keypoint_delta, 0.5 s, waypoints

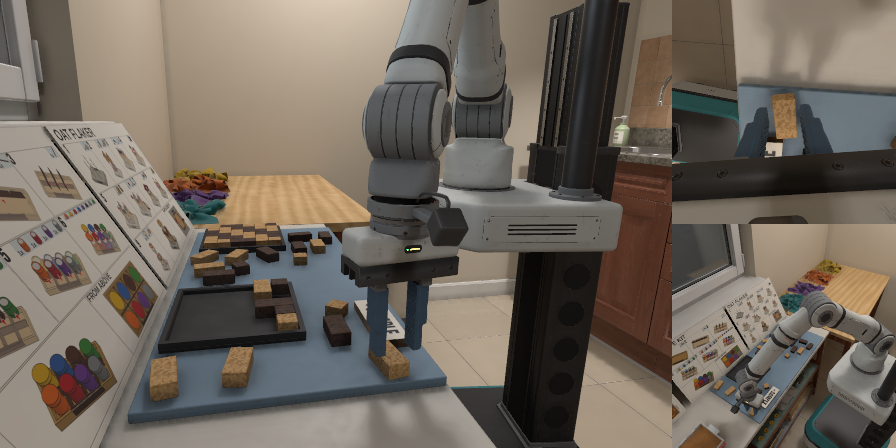R 66 226 423, -1 100 0, -93 -1 -36, 31. Camera 278, 0 23 97, 100 -1 0

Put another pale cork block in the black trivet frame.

R499518500501499500501499500
